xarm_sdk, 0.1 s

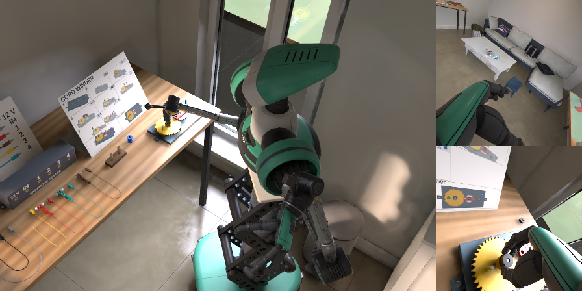R 312 -512 60, 0 0 -100, -8 -100 0, 20, tips 11 29 124, 25 61 124, 6 67 125, -10 43 56, -22 42 51. L 222 502 569, 85 -1 -53, 8 -98 15, 96, tips 15 12 123, 21 -106 124, 4 -106 125, -13 -107 122, -28 -104 102. Base. Camera 496 1120 1613, -18 -67 -72, -98 18 8
right.set_servo_cartesian([311.9, -511.6, 59.7, 179.9, -0.2, -4.6])
right.set_gripper_position(174)
right.move_thumb(11.2, 29.1, 124.0)
right.move_index(25.3, 60.9, 124.5)
right.move_middle(6.0, 66.6, 125.3)
right.move_ring(-10.3, 42.9, 56.2)
right.move_little(-22.0, 41.9, 50.9)
left.set_servo_cartesian([222.1, 502.2, 568.8, 163.9, -56.3, 18.1])
left.set_gripper_position(850)
left.move_thumb(15.1, 12.0, 123.1)
left.move_index(21.1, -105.6, 124.2)
left.move_middle(4.0, -106.2, 125.3)
left.move_ring(-12.6, -106.9, 121.5)
left.move_little(-28.1, -104.4, 102.2)
base.move(0.0, 0.0, 0.0)

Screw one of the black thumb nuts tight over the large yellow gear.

right.set_servo_cartesian([310.7, -511.8, 59.4, 180.0, -0.2, -4.6])
right.set_gripper_position(201)
right.move_thumb(11.7, 28.8, 124.0)
right.move_index(25.3, 62.9, 124.5)
right.move_middle(6.0, 69.0, 125.5)
right.move_ring(-10.7, 42.4, 55.9)
right.move_little(-21.6, 41.9, 50.8)
left.set_servo_cartesian([221.5, 502.3, 568.9, 163.9, -56.4, 18.1])
base.move(-0.1, 0.0, 0.0)
